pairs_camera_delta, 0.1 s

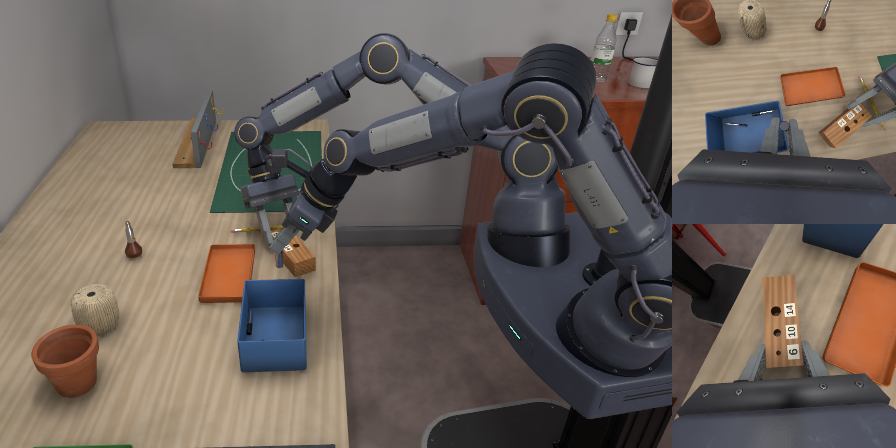R -117 23 1280, 25 96 9, -87 26 -42, 48. L -97 32 1036, -55 63 55, 21 -53 82, 13. Camera 746, 1 -84 -54

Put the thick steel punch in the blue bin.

R: position x=+0 y=+0 z=+0 rotation rx=+0.0 ry=+0.1 rz=+0.0 grip=-10 | L: position x=-2 y=+27 z=-21 rotation rx=+0.0 ry=+0.1 rz=+0.1 grip=-13
